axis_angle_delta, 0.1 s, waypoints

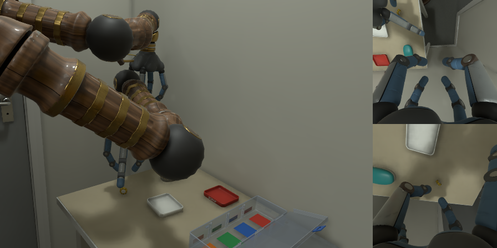R 542 91 897, 0 0 -100, -84 54 0, 33, tips 0 -26 178, 146 0 157, 0 26 179, -146 0 157. L 706 270 1078, 0 1 -100, -73 68 1, 60, tips 0 40 179, 40 0 178, 0 -40 179, -39 0 179. Camera 130 -756 1366, 58 75 -31, 81 -59 7

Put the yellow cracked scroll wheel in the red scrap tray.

right position: 0.2 -0.1 -1.4; rotation: -0.24 0.59 0.77 0.1; gripper: 3.2; index: -0.1 0.0 0.1; middle: 0.0 0.0 0.0; ring: 0.0 0.0 0.0
left position: 0.0 0.0 -0.1; rotation: -0.67 0.31 -0.67 0.6; thumb: 0.0 0.0 0.0; index: 0.0 0.0 0.0; middle: 0.0 0.0 0.0; ring: 0.0 0.0 0.0
